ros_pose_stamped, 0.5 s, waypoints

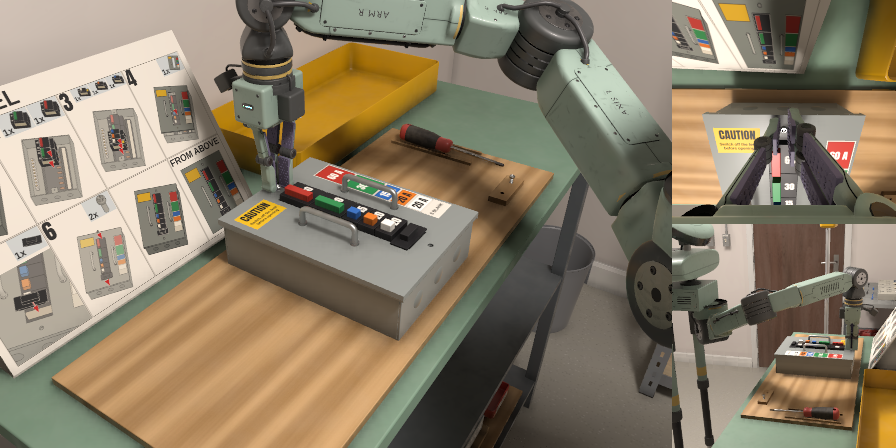R 763 -12 105, 0 1 -100, -6 -100 -1, 9. Base. Camera 300 608 548, 42 -71 -56, -86 -50 0
pose: {position: {x: 0.7635, y: -0.0123, z: 0.1055}, orientation: {x: -1.000, y: 0.029, z: 0.001, w: 0.003}}
gripper: {position: 0.0091}
base: {forward: 0.0000, left: 0.0000, turn_left: 0.000}

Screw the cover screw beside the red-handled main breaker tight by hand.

pose: {position: {x: 0.7604, y: -0.0069, z: 0.1054}, orientation: {x: -0.875, y: -0.484, z: -0.002, w: 0.000}}
gripper: {position: 0.0126}
base: {forward: 0.0000, left: 0.0001, turn_left: 0.000}
